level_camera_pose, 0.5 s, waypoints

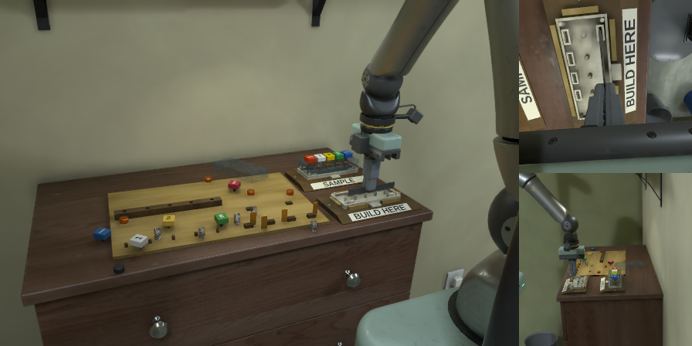R 240 374 855, 0 100 0, 37 0 -93, 1. Base. Camera 433, 1 38 92, 100 -2 0
R560594464500600500537500407001 B500500500

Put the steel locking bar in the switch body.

R560595464501600500537500407000
